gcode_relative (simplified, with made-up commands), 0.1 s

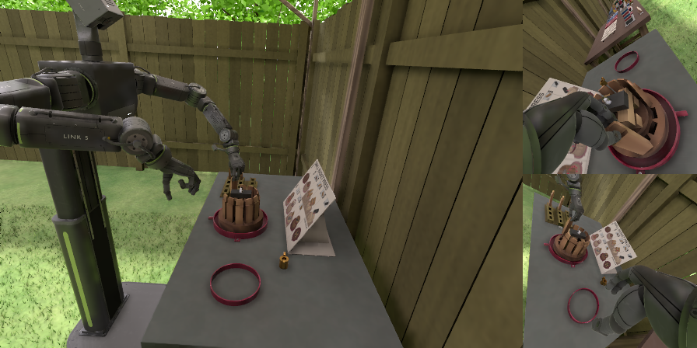R 433 -330 370, 0 1 -100, 76 65 1, 50, tips 13 8 105, 20 70 105, 5 71 105, -8 33 55, -17 32 50. L 519 179 194, 0 1 -100, -50 86 0, 5, tips 13 -29 104, 20 -46 106, 5 -46 106, -8 -35 50, -18 -34 45. Base. Camera 652 -977 715, -1 92 -39, 100 3 5

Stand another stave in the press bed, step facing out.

T1 G91 G1 X0.0 Y0.0 Z0.0 A0.0 B0.0 C0.0 S49.6
T2 G91 G1 X1.0 Y-2.3 Z-0.9 A-0.5 B-0.2 C-0.5 S0.0
